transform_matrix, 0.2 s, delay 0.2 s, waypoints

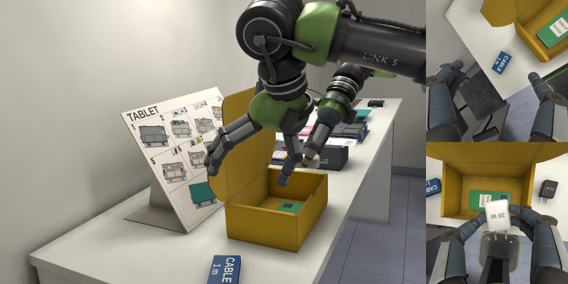R 500 -13 940, 41 13 -90, 17 -98 -7, 35, tips 0 -25 145, 12 27 146, -12 28 146. L 522 245 996, 49 1 -87, -64 -68 -37, 111, tips 0 65 146, 12 -65 147, -12 -62 147. Base. Camera 276 757 1200, 50 -83 -26, -86 -50 -8
right matrix: 0.895 0.172 0.412 0.500 0.128 -0.983 0.132 -0.013 0.428 -0.066 -0.902 0.940; gripper: 0.035; thumb: 0.000 -0.025 0.145; index: 0.012 0.027 0.146; middle: -0.012 0.028 0.146
left matrix: 0.593 -0.638 0.490 0.522 -0.736 -0.677 0.010 0.245 0.325 -0.367 -0.871 0.996; gripper: 0.111; thumb: 0.000 0.065 0.146; index: 0.012 -0.065 0.147; middle: -0.012 -0.062 0.147
base: 0.000 0.000 0.000

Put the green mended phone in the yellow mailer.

right matrix: 0.899 0.034 0.436 0.526 0.023 -0.999 0.029 0.020 0.437 -0.016 -0.899 0.926; gripper: 0.020; thumb: 0.000 -0.010 0.140; index: 0.012 0.013 0.142; middle: -0.012 0.021 0.144
left matrix: 0.364 -0.772 0.522 0.579 -0.855 -0.499 -0.142 0.237 0.370 -0.394 -0.841 0.992; gripper: 0.092; thumb: 0.000 0.054 0.146; index: 0.012 -0.053 0.147; middle: -0.012 -0.050 0.147
